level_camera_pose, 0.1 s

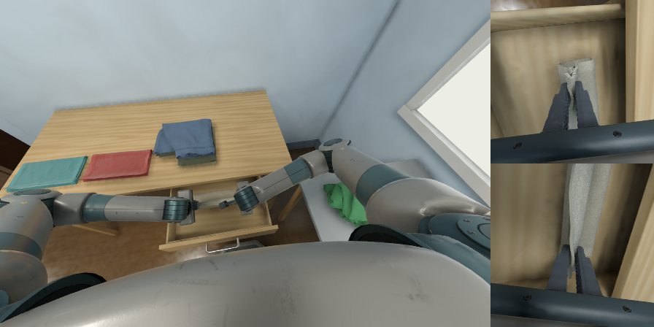R -10 763 288, -5 93 36, -15 -37 92, 12. L -237 763 252, -6 93 36, -15 -37 92, 12. Base. Head -9 57. Camera 1523, 0 84 54, 100 0 0
R498691322495593536485463592012 L441691313494593536485463592012 B500500500 E500500

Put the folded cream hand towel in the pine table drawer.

R499698314495594534485466593007 L442698305495594534485466593007
